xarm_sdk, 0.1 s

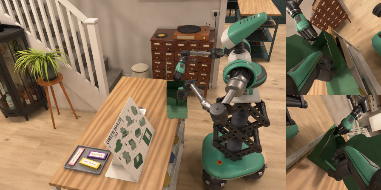R 478 -117 895, 35 2 -94, -14 99 -3, 31, tips 15 24 124, 21 70 126, 4 70 126, -13 70 121, -27 73 109. L 405 118 854, 21 12 -97, -26 96 6, 0, tips 16 -40 123, 17 -53 126, 5 -50 124, -12 -46 122, -28 -49 109. Base. Camera 248 1603 1884, 25 -80 -55, -96 -26 -6
right.set_servo_cartesian([478.1, -117.2, 894.7, -178.4, 20.6, -171.4])
right.set_gripper_position(278)
right.move_thumb(15.0, 23.6, 124.4)
right.move_index(20.9, 70.1, 125.7)
right.move_middle(3.8, 69.9, 125.6)
right.move_ring(-12.9, 70.5, 121.4)
right.move_little(-27.4, 72.7, 108.9)
left.set_servo_cartesian([405.3, 118.4, 853.8, 176.4, 13.5, -166.0])
left.set_gripper_position(0)
left.move_thumb(16.2, -40.2, 122.7)
left.move_index(16.9, -53.2, 125.8)
left.move_middle(4.5, -50.4, 123.6)
left.move_ring(-12.3, -46.1, 121.7)
left.move_little(-27.7, -49.4, 109.5)
base.move(0.0, 0.0, 0.0)

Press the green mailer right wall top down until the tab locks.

right.set_servo_cartesian([470.6, -102.9, 909.2, -178.8, 15.6, -171.3])
right.set_gripper_position(518)
right.move_thumb(14.9, 8.4, 124.3)
right.move_index(20.9, 85.3, 125.6)
right.move_middle(3.8, 85.3, 125.6)
right.move_ring(-11.9, 84.3, 121.4)
right.move_little(-27.4, 87.9, 108.9)
left.set_servo_cartesian([404.3, 118.6, 853.6, 176.2, 13.5, -166.0])
left.set_gripper_position(3)
left.move_thumb(16.2, -38.6, 122.7)
left.move_index(21.2, -54.5, 126.1)
left.move_middle(4.3, -51.4, 123.6)
left.move_ring(-12.4, -47.6, 121.7)
left.move_little(-27.8, -50.0, 109.4)
base.move(0.1, 0.0, 0.0)
